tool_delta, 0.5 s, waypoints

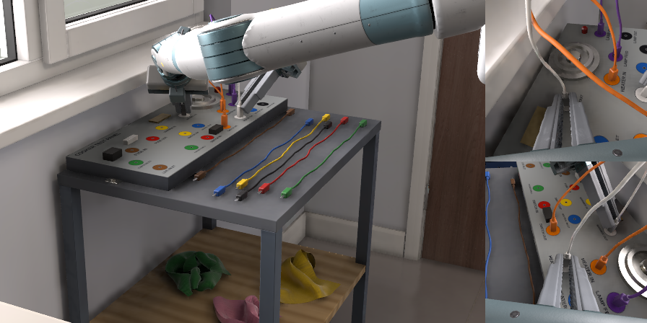R 9 559 1786, -57 66 -49, -64 0 76, 11. L -130 559 1775, 2 66 75, 100 0 -3, 11. Base. Camera 1394, 0 36 93, 100 -1 0

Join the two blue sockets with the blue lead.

R501500497500499500515 L502500496500500500515 B500501500
